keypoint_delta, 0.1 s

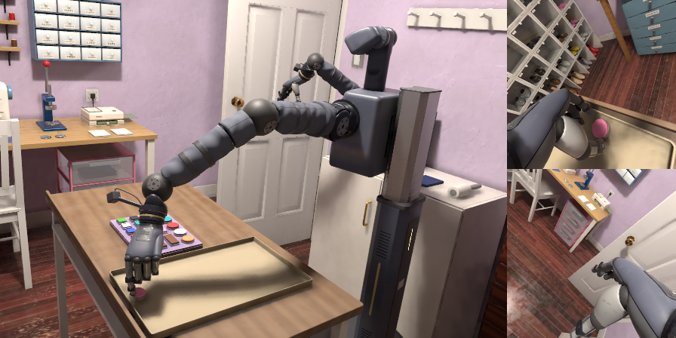R 185 303 1962, 0 100 0, -74 0 68, 96, tips 15 -12 123, 21 106 124, 4 106 125, -13 107 122, -28 104 102. L -221 573 879, 0 100 1, 7 -1 100, 29, tips 15 -17 124, 15 -77 126, 6 -44 74, -10 -40 66, -22 -39 59. Camera 616, 2 30 95, 100 -8 0

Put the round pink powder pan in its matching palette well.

R501500500499500501499500501 L500502501500501495500501504t500500500i500500500m500500500r500500500l500500500
